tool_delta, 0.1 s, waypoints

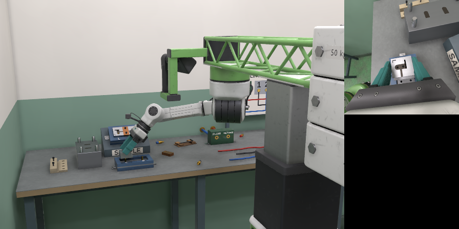R -226 547 1680, -64 74 -19, -29 0 96, 56. Base. Camera 1455, 0 22 98, 100 1 0

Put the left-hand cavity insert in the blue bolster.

R493502507500500500484 B500500500
